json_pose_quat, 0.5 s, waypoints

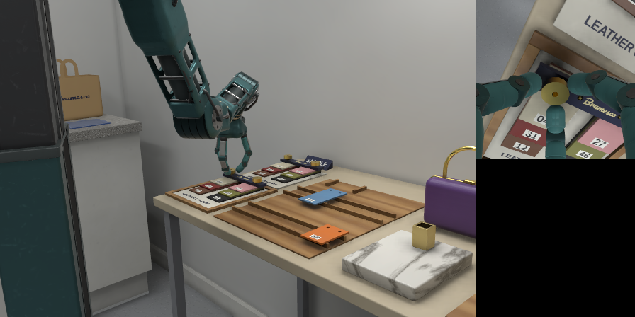R 331 411 844, 0 0 -100, 37 -93 0, 28, tips 0 -23 152, 19 11 152, -19 11 152. Base. Camera 4 -830 1193, 26 93 -24, 96 -28 -4
{"arm": {"position": [0.331, 0.411, 0.844], "rotation": [0.002, 0.982, 0.190, -0.001], "gripper": 0.028, "thumb": [0.000, -0.023, 0.152], "index": [0.019, 0.011, 0.152], "middle": [-0.019, 0.011, 0.152]}, "base": [0.000, 0.000, 0.000]}

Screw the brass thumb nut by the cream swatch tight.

{"arm": {"position": [0.331, 0.412, 0.842], "rotation": [0.001, 0.779, 0.628, 0.001], "gripper": 0.021, "thumb": [0.000, -0.019, 0.152], "index": [0.016, 0.009, 0.152], "middle": [-0.016, 0.009, 0.152]}}
